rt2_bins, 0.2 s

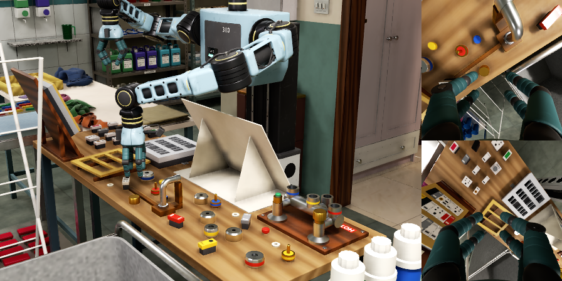R 321 -401 355, 0 0 -100, -71 71 0, 27, tips 19 -22 131, 19 22 131, -19 22 131, -19 -22 131. L 503 86 118, -1 0 -100, 58 81 0, 45, tips 18 31 131, 19 -31 131, -19 -30 131, -19 31 131. Base. Camera 1190 1426 684, -55 -77 -31, -81 58 -1

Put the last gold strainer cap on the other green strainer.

0 128 128 128 128 128 128 193 128 128 128 128 128 128 128 128 128 128 128 128 133 116 105 128 129 164 151 128 128 128 128 128 128 128 128 128 128 128 128 128 128 128
